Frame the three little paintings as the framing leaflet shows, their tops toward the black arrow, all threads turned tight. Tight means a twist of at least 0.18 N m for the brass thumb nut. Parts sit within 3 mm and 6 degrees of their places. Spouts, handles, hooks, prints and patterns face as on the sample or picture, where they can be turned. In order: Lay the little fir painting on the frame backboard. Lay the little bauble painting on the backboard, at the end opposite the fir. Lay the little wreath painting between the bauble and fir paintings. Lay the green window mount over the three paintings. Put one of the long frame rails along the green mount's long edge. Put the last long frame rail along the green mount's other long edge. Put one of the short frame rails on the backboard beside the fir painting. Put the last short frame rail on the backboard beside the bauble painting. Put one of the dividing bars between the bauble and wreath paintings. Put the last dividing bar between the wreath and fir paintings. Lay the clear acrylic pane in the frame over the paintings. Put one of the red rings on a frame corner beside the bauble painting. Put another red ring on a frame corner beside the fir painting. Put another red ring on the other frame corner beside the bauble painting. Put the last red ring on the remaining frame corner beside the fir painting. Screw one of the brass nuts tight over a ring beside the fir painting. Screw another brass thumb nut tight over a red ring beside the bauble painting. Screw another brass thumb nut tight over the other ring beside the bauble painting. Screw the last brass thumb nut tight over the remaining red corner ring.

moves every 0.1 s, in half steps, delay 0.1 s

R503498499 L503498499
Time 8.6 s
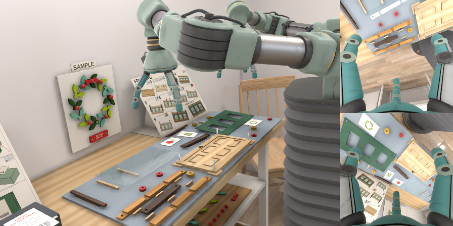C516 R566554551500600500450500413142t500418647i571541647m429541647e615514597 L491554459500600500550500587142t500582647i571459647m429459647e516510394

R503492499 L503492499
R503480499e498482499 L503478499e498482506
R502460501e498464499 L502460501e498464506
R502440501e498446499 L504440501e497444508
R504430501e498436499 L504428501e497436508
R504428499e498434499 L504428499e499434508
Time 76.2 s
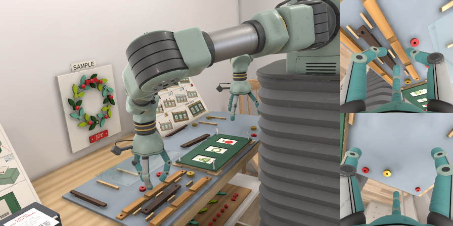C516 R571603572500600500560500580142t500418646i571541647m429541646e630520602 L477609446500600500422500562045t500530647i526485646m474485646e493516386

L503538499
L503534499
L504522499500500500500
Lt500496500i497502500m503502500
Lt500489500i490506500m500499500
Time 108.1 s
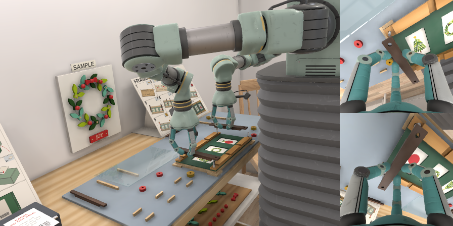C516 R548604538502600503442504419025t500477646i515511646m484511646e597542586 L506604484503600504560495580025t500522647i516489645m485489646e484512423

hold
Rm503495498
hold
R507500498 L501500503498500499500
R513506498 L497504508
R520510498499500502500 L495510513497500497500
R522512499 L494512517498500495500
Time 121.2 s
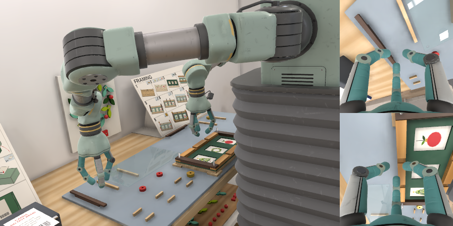C516 R521604530504600509541506409032t500476646i520512646m480512646e571528569 L436606449500600500560500580031t500524646i520489647m480488647e463512393

R477500541494398494500 L463498491
R477498541496398494500
R477500541496398494500
R475498540496398494500
R475500540496398494500
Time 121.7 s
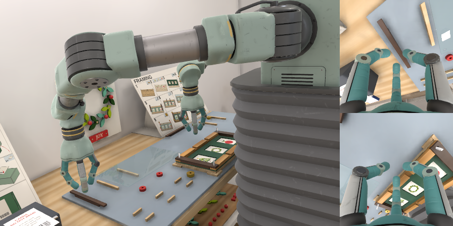C516 R516605538503600507590500457032t500476646i520512646m480512646e570522569 L427607447500600500561500579031t500524647i520489647m479488647e463514395

R475500540496398494500
R475500540495398496500
R475500540495398496500
R475500540495398496500
R475500540495398496500
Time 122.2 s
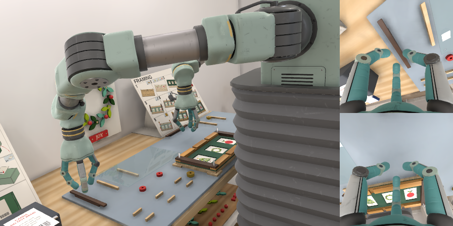C516 R510605546503600505596496526032t500476646i520512646m480512646e568517569 L427607447500600500561500579031t500524647i520489647m479488647e463514395

R475500540497398497500
R475500540496398499500
R475500540496398499500
R477500541496398499500
R477500541497398497500
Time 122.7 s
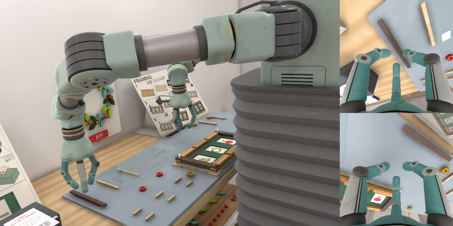C516 R505606554502600504556496583032t500476646i520512646m480512646e566515567 L427607447500600500561500579031t500524647i520489647m479488647e463513395

R475500540496398499500
R475500540496398499500
R475500540498398499500
R478500539498398499500
R476500538498398499500
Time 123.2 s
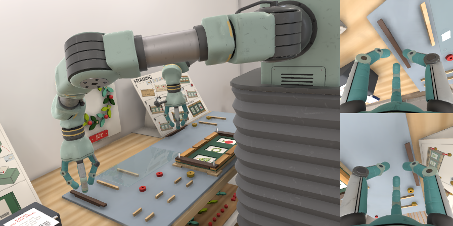C516 R499606562501600502489498599032t500476646i520512646m480512646e562516565 L427607447500600500561500579031t500524647i520489647m479488647e463513395

R478500539497400501500
R479498535497408501500
R484498528497424501500
R490498522500444500500
R496498511500466500500
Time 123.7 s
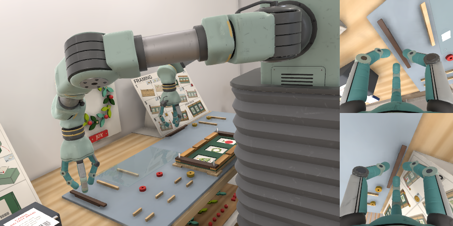C516 R494607570500600501430500572032t500476646i520512646m480512646e559519561 L427607447500600500561500579031t500524647i520489647m479488647e463513395

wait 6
L504496499
hold
hold
hold
R505512498 L503512499498500499500
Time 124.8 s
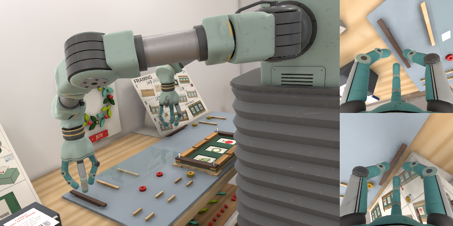C516 R493607571500600500421500561032t500476646i520512646m480512646e557519560 L427607446500600500561500579031t500524647i520489647m479488647e463513394

R504528495 L503528499
R502542494 L503542499
R501542496 L503542499
R501538496 L503538499
R503532497 L503530499
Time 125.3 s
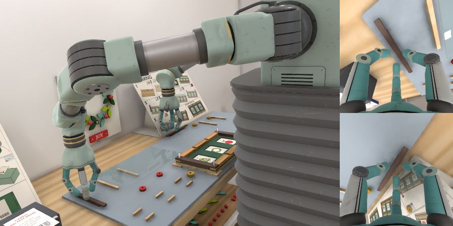C516 R493613571500600500420500561032t500476646i520512646m480512646e556524558 L427613446500600499561501579031t500524647i520489647m479488647e463517396

L504520499
R504510499t500504500i497498500m503498500 Lt500496500i496502500m504502500
R504500499t500510500i496498500m504498500 Lt500495500i495502500m505503500
Rt500505500i496498500m504498500 Lt500495500i495503500
Rt500505500i496498500m504498500 Lt500495500i495503500m505503500
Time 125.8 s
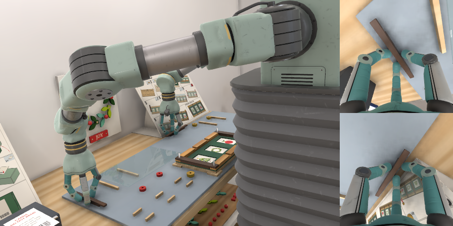C516 R492617571500600500421500561024t500482647i518510646m482510646e555527556 L427617446500600499561501579024t500520647i517490647m483490647e463520398

Rt500503500i496498500m504498500 Lt500495500m504502500
Ri496497500m504498500 Lt500497499i496502498m504502498
Rt500503498i497498498m503498498 Lt500495497i493504496m507504496
Rt500505497i495496497m505496497
R504494499m504496497 L503494499t500494498i495505498m505505498
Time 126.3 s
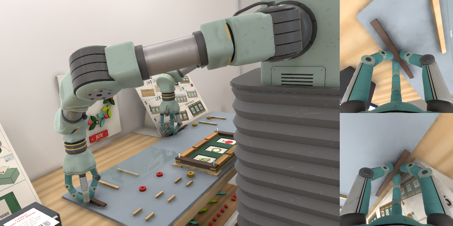C516 R492617571500600500421500561017t500484647i514509646m487509646e555527556 L427617446500600499561501579014t500517646i511492645m489492645e463520398

R504476499t500507498i496496498m504496498 L503482499i497504499m502504499
R507454498 L503464499t500493498i498504499
R508428496499502502500t500506498i496496498m504496498 L504444501t500494498i496504498m504504498
R516414491497510501500i496496498m504496498 L504430499
R534424470495528502500 L504432499
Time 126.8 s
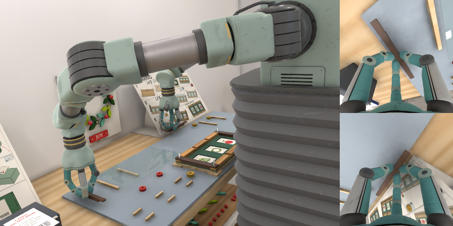C516 R493610571500600500421500561014t500484647i512508645m489508645e557523559 L427612446500600499561500579011t500517647i510493645m490493645e463518396

R556446448493552502500 L504444499
R580472424490574503500 L504464499
R593486410488590504500 Lt500495497i498503498m501503498
R601494400486598504500 Lt500495498i499503499m501503499
R604496397484602503500
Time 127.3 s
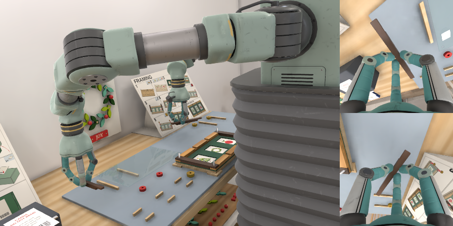C516 R505602559497600496452502588013t500484647i511508645m489508645e568512569 L427603446500600499561501579010t500517647i509493645m491493645e463512394

R605498395481602500500 Lt500494498i498503499m502503499
R607498395479602499500 Li498504498
R605498395480602497500 Lt500494497
R603500398479600495500
R592506407480590495500 Li498503498
